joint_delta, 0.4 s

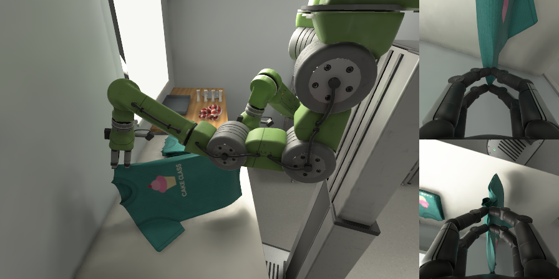R joints -55 -58 72 111 105 151 42, 264 -20 281, 25 4 -97, -54 84 -11, 0, tips 18 -8 144, 18 7 144, -18 8 144, -18 -8 144. L joints 0 -2 73 43 136 122 81, 608 207 283, 26 3 -96, -54 84 -12, 0, tips 18 8 145, 18 -3 143, -18 -7 145, -18 6 144. Torso joints 837. Base. Camera 158 609 711, 28 -80 -53, -94 -33 1

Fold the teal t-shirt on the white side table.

R522460536540485470406500t500523485i500466477m500465476r500535476 L530431549581496509540500t500476485i500531478m500535475r500465476 B500500500
